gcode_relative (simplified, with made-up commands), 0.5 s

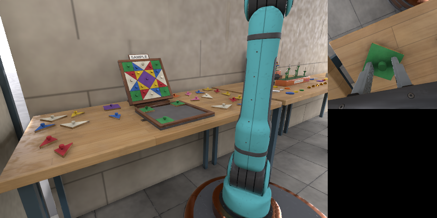R 224 -479 24, 0 1 -100, 31 95 1, 36. Camera -183 603 286, 75 -60 -29, -63 -77 -4

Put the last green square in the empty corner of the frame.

G91 G1 X-0.4 Y-0.6 Z1.6 A-0.3 B-0.1 C0.0 S12.0
